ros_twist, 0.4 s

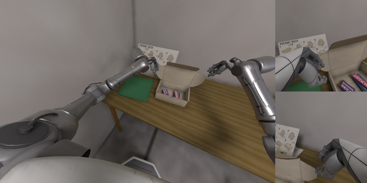R 787 -310 1054, 18 45 -88, 98 -18 11, 26, tips 15 30 134, 25 72 135, 6 72 135, -12 73 132. L 749 60 1019, 7 -45 -89, -99 7 -12, 26, tips 15 -29 134, 24 -72 135, 6 -72 135, -12 -72 132. Base. Head 17 47. Camera 132 23 1441, 65 20 -74, 29 -96 0

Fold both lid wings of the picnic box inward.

right_twist: {linear: {x: 0.001, y: -0.001, z: -0.001}, angular: {x: 0.00, y: 0.00, z: 0.00}}
right_gripper: {position: 0.026}
right_thumb: {thumb_x: 0.000, thumb_y: 0.000, thumb_z: 0.000}
right_index: {index_x: 0.000, index_y: 0.000, index_z: 0.000}
right_middle: {middle_x: 0.000, middle_y: 0.000, middle_z: 0.000}
right_ring: {ring_x: 0.000, ring_y: 0.000, ring_z: 0.000}
left_twist: {linear: {x: 0.169, y: 0.025, z: 0.071}, angular: {x: -0.06, y: 0.00, z: 0.04}}
left_gripper: {position: 0.026}
left_thumb: {thumb_x: 0.000, thumb_y: 0.000, thumb_z: 0.000}
left_index: {index_x: 0.000, index_y: 0.000, index_z: 0.000}
left_middle: {middle_x: 0.000, middle_y: 0.000, middle_z: 0.000}
left_ring: {ring_x: 0.000, ring_y: 0.000, ring_z: 0.000}
cmd_vel: {linear: {x: 0.000, y: 0.000}, angular: {z: 0.000}}
head: {pan: 0.00, tilt: 0.00}
